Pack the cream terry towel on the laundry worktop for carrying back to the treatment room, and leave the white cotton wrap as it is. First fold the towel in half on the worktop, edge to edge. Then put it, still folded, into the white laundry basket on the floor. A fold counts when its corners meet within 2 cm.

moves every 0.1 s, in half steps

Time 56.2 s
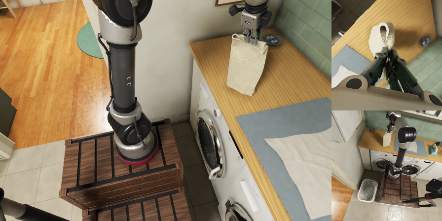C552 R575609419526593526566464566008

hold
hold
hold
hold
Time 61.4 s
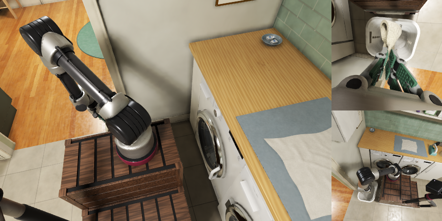C552 R390745431523597502403523498006

R434564499498474496500
R452546500500480496500
R474524500500488498500
hold
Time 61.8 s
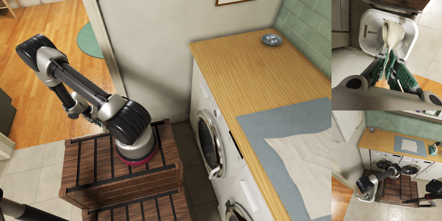C552 R380756431526596504405527484006

hold
hold
hold
hold
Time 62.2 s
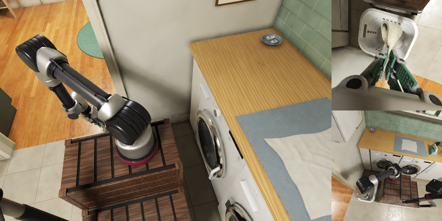C552 R379756431526596504405526484006

hold
R504498500
hold
hold
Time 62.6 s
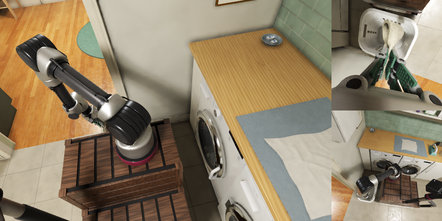C552 R380757431526596504405526484006

hold
hold
R502496500
hold
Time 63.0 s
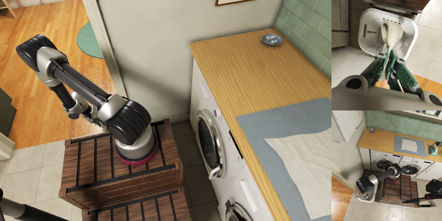C552 R380756431526596504405526484006

hold
hold
hold
hold
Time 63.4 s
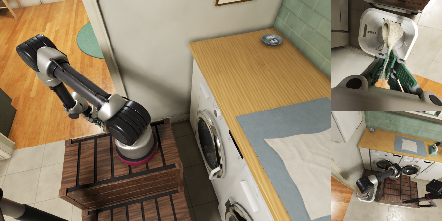C552 R380756431526596504405526484006

hold
hold
hold
hold
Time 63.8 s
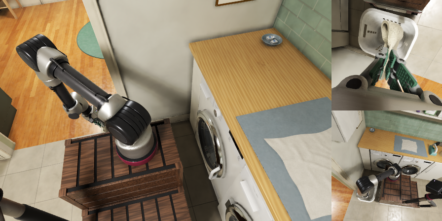C552 R380756431526596504405526484006

hold
hold
hold
hold
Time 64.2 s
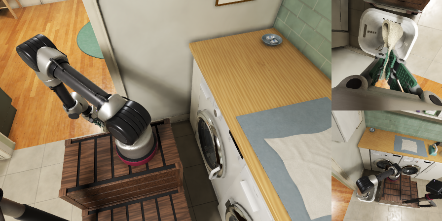C552 R380756431526596504405526484006

hold
hold
hold
hold
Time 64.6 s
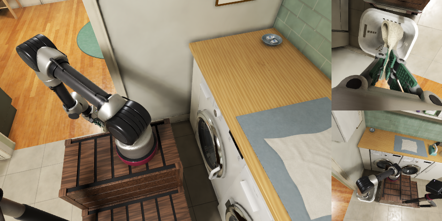C552 R380756431526596504405526484006

hold
hold
hold
hold
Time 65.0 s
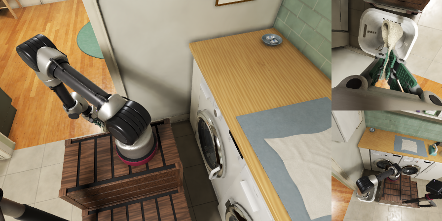C552 R380756431526596504405526484006

R498526498
R496556498
R496582496
R494592497
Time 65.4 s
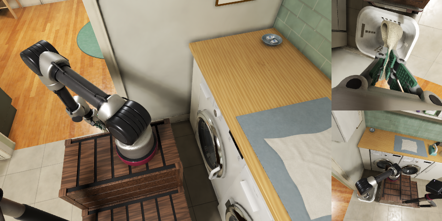C552 R379767431526596504405527484006

R492598497
R492600499
R492600499
R490600499
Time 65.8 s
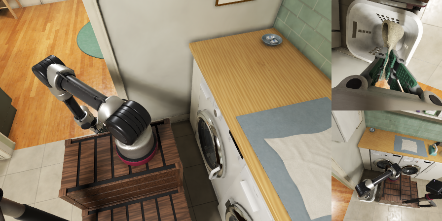C552 R378788430527596504405527484006

R488598499
R488600499
R490600501
R490600501
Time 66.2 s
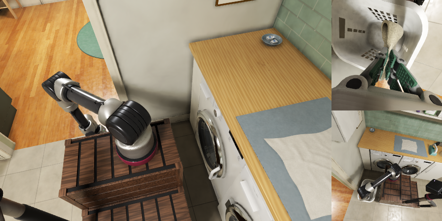C552 R376810430526596504405527484006

R494600500
R504600502
R525596508
R545590512
